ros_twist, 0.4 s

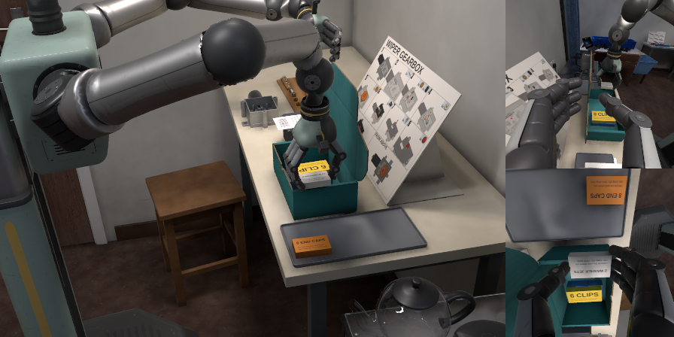R 545 -231 917, 0 0 -100, -100 9 0, 60, tips 0 -39 145, 23 36 147, 0 39 147, -23 38 147. L 678 41 1095, -11 -97 -22, -99 11 -1, 26, tips 0 23 145, 23 -20 147, 0 -20 147, -23 -20 147. Base. Camera 151 -1225 1579, 21 83 -51, 96 -28 -6

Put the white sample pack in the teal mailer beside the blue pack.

right_twist: {linear: {x: 0.076, y: 0.161, z: -0.078}, angular: {x: 0.00, y: 0.00, z: -0.04}}
right_gripper: {position: 0.044}
right_thumb: {thumb_x: 0.000, thumb_y: 0.014, thumb_z: -0.003}
right_index: {index_x: 0.000, index_y: -0.014, index_z: 0.000}
right_middle: {middle_x: 0.000, middle_y: -0.005, middle_z: -0.001}
right_ring: {ring_x: 0.000, ring_y: -0.005, ring_z: -0.002}
left_twist: {linear: {x: 0.001, y: 0.002, z: 0.000}, angular: {x: 0.00, y: 0.00, z: 0.00}}
left_gripper: {position: 0.026}
left_thumb: {thumb_x: 0.000, thumb_y: 0.000, thumb_z: 0.000}
left_index: {index_x: 0.000, index_y: 0.000, index_z: 0.000}
left_middle: {middle_x: 0.000, middle_y: 0.000, middle_z: 0.000}
left_ring: {ring_x: 0.000, ring_y: 0.000, ring_z: 0.000}
cmd_vel: {linear: {x: 0.000, y: 0.000}, angular: {z: 0.000}}
